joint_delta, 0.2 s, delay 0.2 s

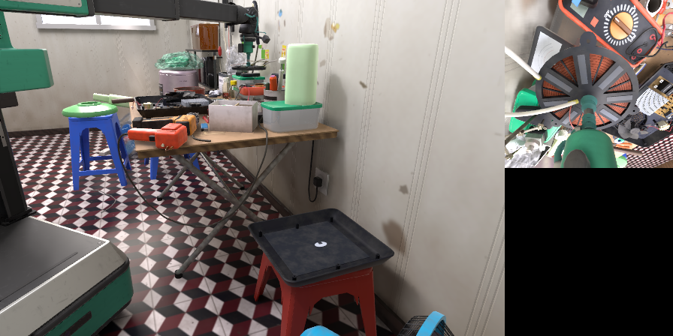R joints -74 89 258 258 0 -89 74, 322 958 692, 0 0 -100, 0 -100 0, 0. Torso joints 396. Camera 938 -361 772, -39 85 -35, 91 41 0

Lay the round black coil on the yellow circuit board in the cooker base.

R489500475475500500511500
